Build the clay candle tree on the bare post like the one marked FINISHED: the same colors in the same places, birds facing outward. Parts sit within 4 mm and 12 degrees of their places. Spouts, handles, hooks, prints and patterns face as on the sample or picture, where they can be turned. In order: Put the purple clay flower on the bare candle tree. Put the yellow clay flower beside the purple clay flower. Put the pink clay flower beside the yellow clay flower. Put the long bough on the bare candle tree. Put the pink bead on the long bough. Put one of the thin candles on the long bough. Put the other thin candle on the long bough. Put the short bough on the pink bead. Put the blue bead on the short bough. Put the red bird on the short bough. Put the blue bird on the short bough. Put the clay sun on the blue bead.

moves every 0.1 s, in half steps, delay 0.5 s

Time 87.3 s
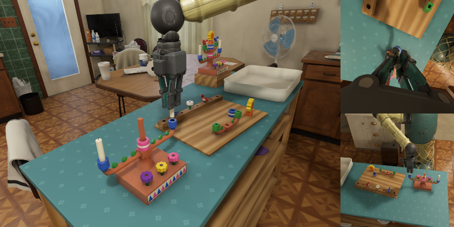C526 R499563396500600500574500433008e615478405

R500504500
R500506500
R500506500
R500508500500502500500
R500508500
R500508497
R500508497
R500508500498500501500
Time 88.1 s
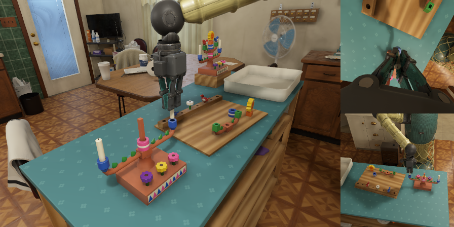C526 R499564396500600500574500433008e615478405

R501508502497500502500
R502508503495500504500
R504506502495500504500
R504506502496500505500
R504508502496500505500
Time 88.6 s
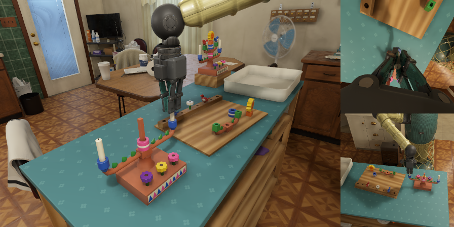C526 R499567396500600500573500432008e615479406

R501508502
R500510500498500501500
R500510500
R500512500
R500512500
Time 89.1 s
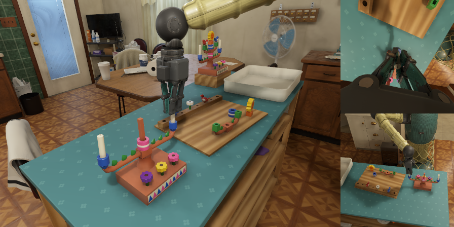C526 R500569397496600496573500432008e618481409

R499514498e499512508
R499514498e499512508
R500516500e498508504
R500514500
R500514500
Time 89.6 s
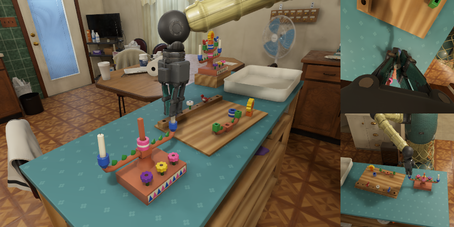C526 R500570397495600495573500432008e618482409

R500512500
hold
hold
R496498495504500495500
R495488494509500491519
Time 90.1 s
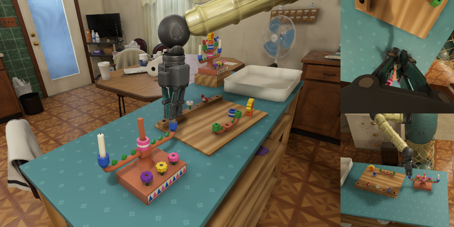C526 R499573397495600495573500432008e618484410

R495488494
R496492495
hold
R501498502
R500488500
R499474498
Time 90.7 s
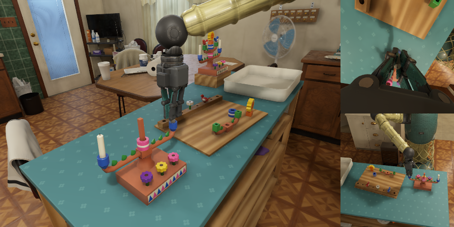C526 R499572397498600498573500432008e615482408

R499454498
R503438500
R516436508e524480500
R533446518e537484510
R557468535e560486521
